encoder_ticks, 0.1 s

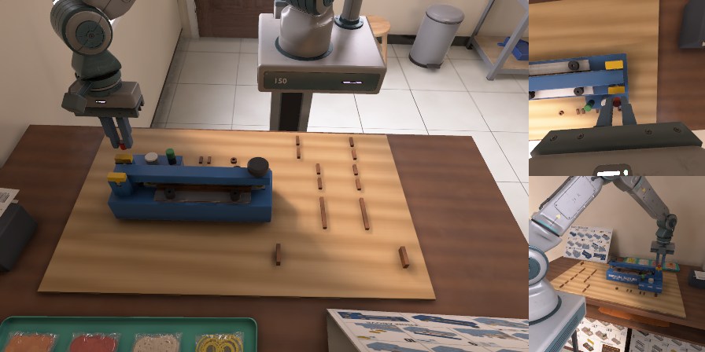R joints 38 39 -8 88 11 51 -51, 495 -394 155, 9 0 -100, -1 -100 0, 14. Torso joints 529. Base. Camera 978 -125 646, -63 2 -77, 0 100 3
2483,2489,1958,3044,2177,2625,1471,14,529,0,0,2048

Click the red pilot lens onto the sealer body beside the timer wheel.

2512,2509,1964,3085,2184,2568,1436,7,529,0,0,2048
